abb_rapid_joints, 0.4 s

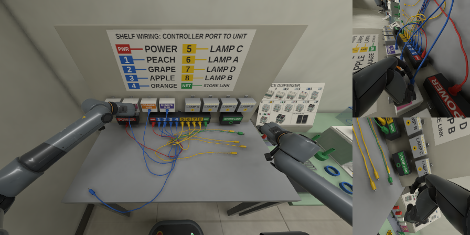R joints -31 66 4 128 6 -48 27, 476 -470 141, 26 -53 -81, 96 21 17, 16, tips 17 24 108, 26 69 109, 6 43 74, -13 40 66. L joints 23 61 -26 110 65 -42 -68, 655 244 164, 76 12 -64, -8 99 9, 3, tips 15 -31 108, 25 -57 109, 6 -45 63, -14 -43 57. Torso joints 704. Base. Camera 132 -2 622, 71 -2 -70, -3 -100 0
T_ROB_R: MoveAbsJ [-31.0,66.2,4.4,127.9,6.4,-47.6,27.3], vmax, fine, tool0;
T_ROB_R: g_MoveTo 15.6;
T_ROB_R: Set_thumb [17.1,24.0,107.7];
T_ROB_R: Set_index [26.0,68.9,109.1];
T_ROB_R: Set_middle [5.6,43.4,74.4];
T_ROB_R: Set_ring [-13.1,39.9,66.1];
T_ROB_L: MoveAbsJ [23.0,60.9,-26.3,110.3,65.5,-41.6,-67.8], vmax, fine, tool0;
T_ROB_L: g_MoveTo 3.0;
T_ROB_L: Set_thumb [15.5,-31.1,107.8];
T_ROB_L: Set_index [24.8,-56.6,109.5];
T_ROB_L: Set_middle [5.6,-44.7,63.4];
T_ROB_L: Set_ring [-13.6,-43.3,56.6];
Set_torso [703.7];
Set_base [0.0,0.0,0.0];

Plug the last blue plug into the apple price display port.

T_ROB_R: MoveAbsJ [-31.2,66.2,4.5,127.9,6.4,-47.5,27.2], vmax, fine, tool0;
T_ROB_R: g_MoveTo 15.5;
T_ROB_R: Set_thumb [17.0,24.3,107.7];
T_ROB_R: Set_middle [5.6,43.6,74.1];
T_ROB_R: Set_ring [-13.2,39.9,66.1];
T_ROB_L: MoveAbsJ [20.7,63.8,-23.7,116.2,64.4,-43.1,-63.5], vmax, fine, tool0;
T_ROB_L: g_MoveTo 17.4;
T_ROB_L: Set_thumb [16.5,-21.7,108.8];
T_ROB_L: Set_index [25.9,-68.9,109.0];
T_ROB_L: Set_middle [5.6,-43.7,70.4];
T_ROB_L: Set_ring [-13.6,-40.3,62.6];
